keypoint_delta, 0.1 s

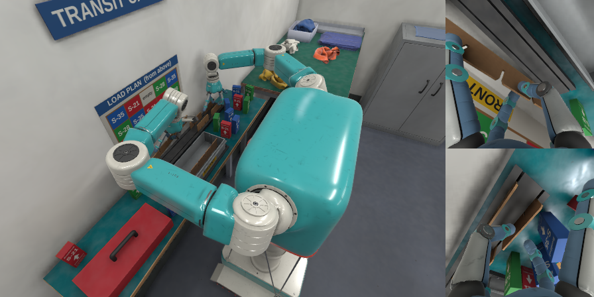R -48 670 972, 6 100 -3, 81 -7 -58, 22, tips 0 -18 123, 95 0 110, 0 18 123, -95 0 110. L -228 620 660, -29 94 18, 83 34 -44, 0, tips 0 5 122, 91 0 113, 0 -6 122, -91 0 113. Base. Camera 744, -1 73 69, 100 2 0

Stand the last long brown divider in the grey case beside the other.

R500500500503499498496500503t500501500i502500498m500501500r498500498 L547494478521505495512506500t500490494i494500504m500515491r506500504 B500500500
